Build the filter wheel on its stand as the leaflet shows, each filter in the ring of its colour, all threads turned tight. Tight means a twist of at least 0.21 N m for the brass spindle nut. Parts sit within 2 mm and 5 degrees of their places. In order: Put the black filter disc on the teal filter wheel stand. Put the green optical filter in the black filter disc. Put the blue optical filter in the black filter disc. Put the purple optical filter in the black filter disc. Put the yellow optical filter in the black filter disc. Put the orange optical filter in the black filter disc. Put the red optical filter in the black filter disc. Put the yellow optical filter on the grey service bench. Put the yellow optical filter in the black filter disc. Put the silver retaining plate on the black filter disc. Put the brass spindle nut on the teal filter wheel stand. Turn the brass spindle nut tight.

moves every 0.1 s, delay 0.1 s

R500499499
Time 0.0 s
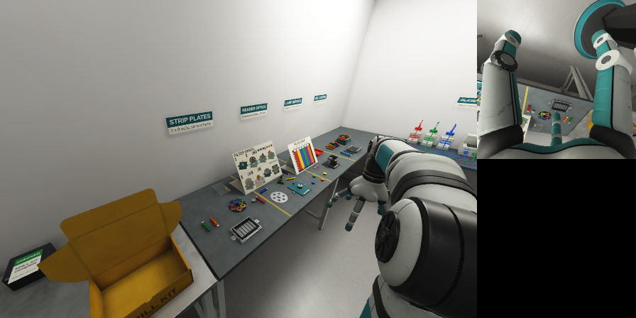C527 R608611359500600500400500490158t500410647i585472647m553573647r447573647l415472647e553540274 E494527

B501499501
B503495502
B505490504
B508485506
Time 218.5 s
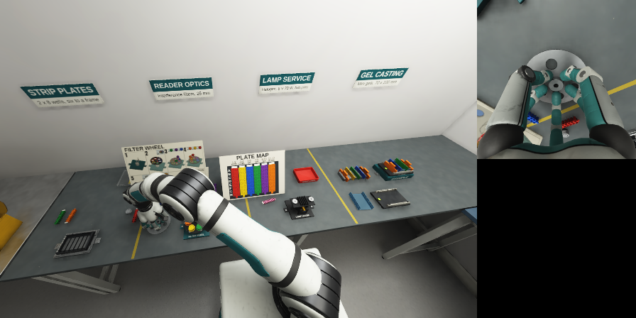C545 R399704341500600500402500482028t500479647i521493647m513518647r487518647l478493647e473583302 E492545

Rt500501500i494502500m497495500r503495500l505502500
Rt500504498i494502497m497496498r503496497l503501498
Rt500509495i487504493m493491493r507490493l509503494
Rt500514492i482506488m490486489r511485489l516505489
R501499500t500514492i481505488m490486489r512485489l518505489
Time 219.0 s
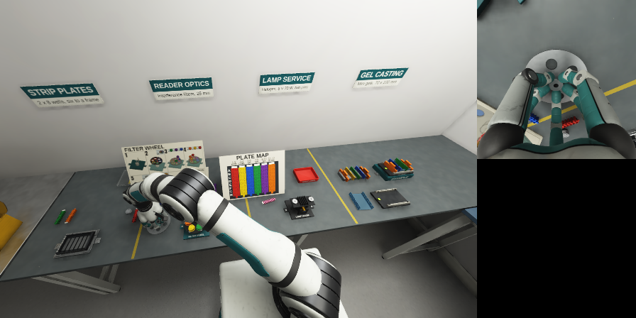C545 R400704341500600499402500482020t500482647i517495647m510514646r489514646l482494646e473583302 E492545

R501496500t500513493i482505489m490487490
R502491499i482504490m490487491
R502486499
R501485499
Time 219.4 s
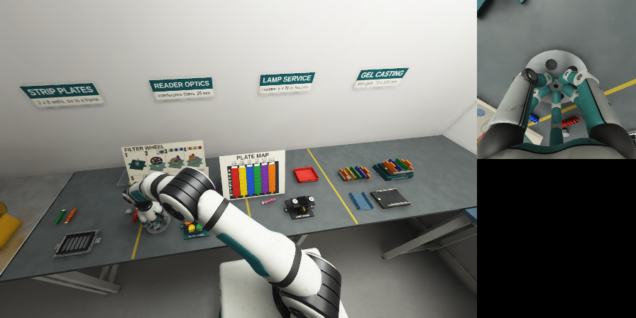C545 R400702341500600500402500482019t500482646i517495646m510513646r489514646l482495646e475581302 E492545

R501485499
R501489499
hold
hold
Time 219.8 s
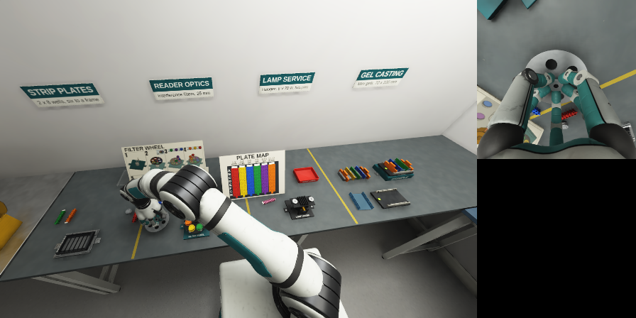C545 R400698341500600500402500482019t500482646i517495646m510514646r489514646l482495646e475579301 E492545

Ri482503489l517503490
hold
R507493499500498500500
R515486497500496500500
R527479496500494500500
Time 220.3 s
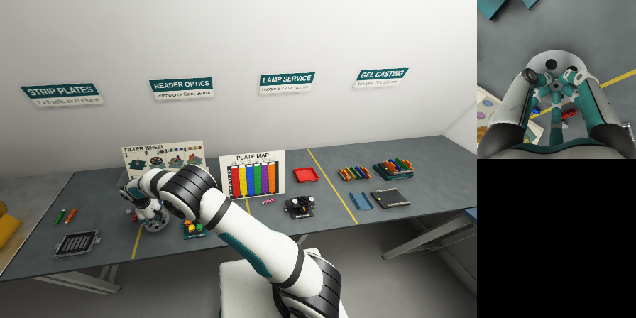C545 R401697341500600499402500481019t500482646i517495646m510513646r489514646l482495646e476578301 E492545

R539475495500492500500
R545473495500490500500
R547473495500490500500
R548477496500490499500
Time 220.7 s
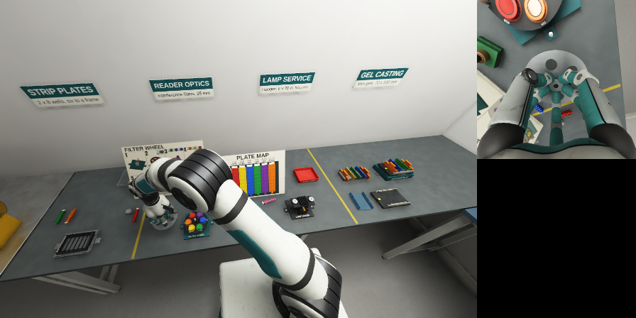C545 R415687340500600500405500469019t500482646i517495646m510513646r489514646l482495646e486563299 E492545

R549482497500490499500
R550489499500489499500i481502490m489488491r512486490l518502490
R552495501500490499500
R543502501500491500500
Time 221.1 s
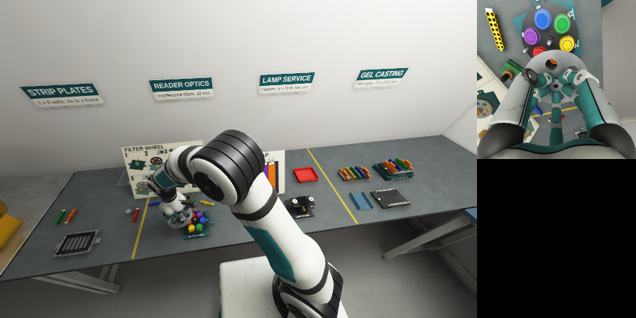C545 R436680339500600500411500455019t500482646i517495646m510513646r489514646l482495646e500550295 E492545

R527510500500493500500
R512511499500496499500
R504506499
hold
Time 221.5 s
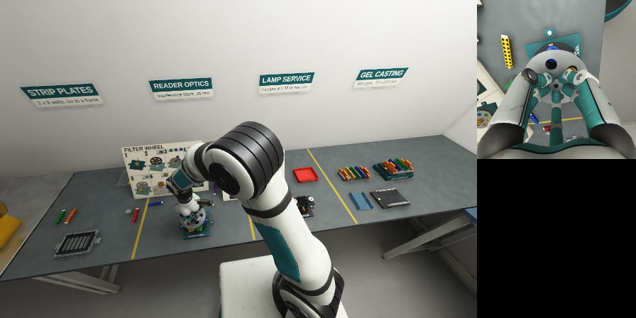C545 R448683339500600500416500446019t500482646i517495647m510513646r490514646l482494646e504547295 E492545

hold
hold
R501501499
R501505499
R501506499
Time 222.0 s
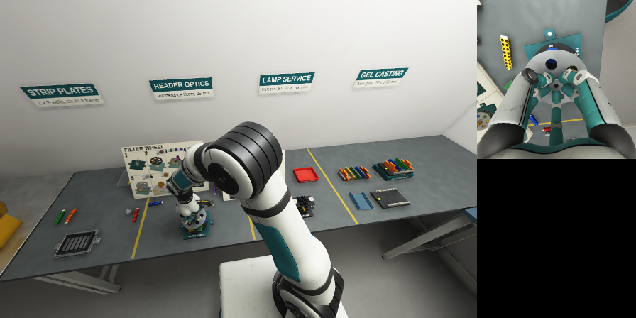C545 R449684339501600500416501446019t500482646i517495647m510513646r490514646l482494646e504547296 E492545

R501506499500501500500
R502505499
R502504499
hold
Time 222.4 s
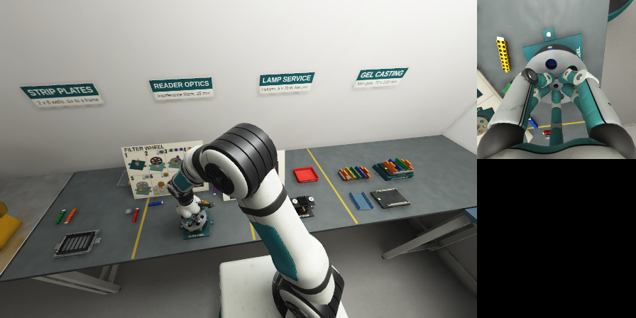C545 R449687339501600500415501447019t500482646i517495647m510513646r490514646l482494646e503549297 E492545

hold
Ri480502489r513487490l518502490
hold
R501499499
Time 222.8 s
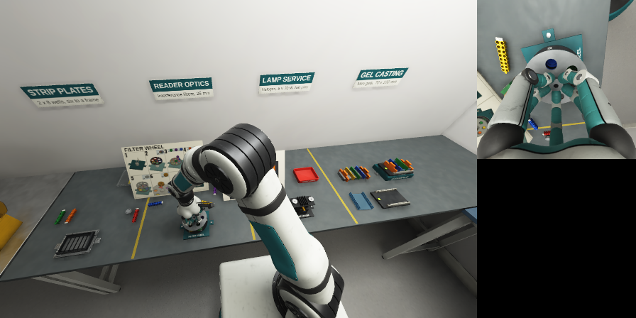C545 R449688339501600500415501447019t500482646i517495647m510513646r490514646l482494646e502549297 E492545

R501502499
R500505499
R500505499
R501504499
